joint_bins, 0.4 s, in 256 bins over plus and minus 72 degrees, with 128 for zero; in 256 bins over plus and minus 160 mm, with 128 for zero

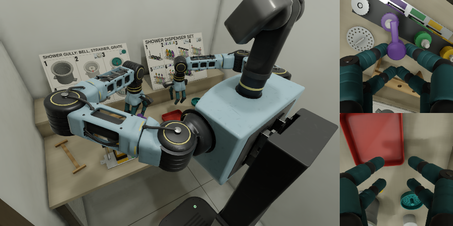R joints 78 41 -90 95 80 -83 68, 493 -170 131, 0 0 -100, 97 -24 0, 31, tips 18 -24 131, 19 24 131, -19 24 131, -19 -24 131. L joints 97 41 -99 108 93 -84 -6, 443 126 207, 0 0 -100, -29 96 0, 17, tips 19 16 131, 19 -17 131, -19 -6 129, -19 6 129. Torso joints 800. Base. Camera -116 428 778, 55 -50 -66, -63 -77 6

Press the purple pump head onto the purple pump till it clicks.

128 128 128 128 128 128 128 71 128 128 128 128 128 128 128 128 128 128 128 128 126 124 127 131 126 130 105 5 128 128 128 128 128 128 128 128 128 128 128 128 129 128 128 128
